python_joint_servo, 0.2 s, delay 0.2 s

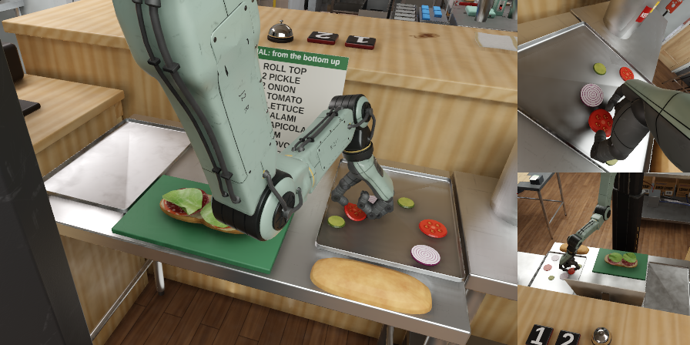R joints -12 15 83 -19 -91 69, 600 63 13, -14 25 -96, 50 -82 -29, 28, tips 21 23 130, 22 89 132, 8 52 82, -14 50 73. Torso joints 787. Base. Camera -118 -299 609, 61 58 -54, 70 -71 4
arm.servo_j([-0.201, 0.263, 1.446, -0.332, -1.580, 1.207])
arm.gripper.move(0.028)
arm.move_thumb(0.021, 0.023, 0.130)
arm.move_index(0.022, 0.089, 0.132)
arm.move_middle(0.008, 0.052, 0.082)
arm.move_ring(-0.014, 0.050, 0.073)
torso.move(0.787)
base.move(0.000, 0.000, 0.000)

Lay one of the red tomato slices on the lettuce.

arm.servo_j([-0.259, 0.275, 1.438, -0.311, -1.635, 1.316])
arm.gripper.move(0.027)
arm.move_thumb(0.021, 0.025, 0.130)
arm.move_index(0.021, 0.088, 0.132)
arm.move_ring(-0.013, 0.050, 0.073)
base.move(0.000, 0.000, 0.001)
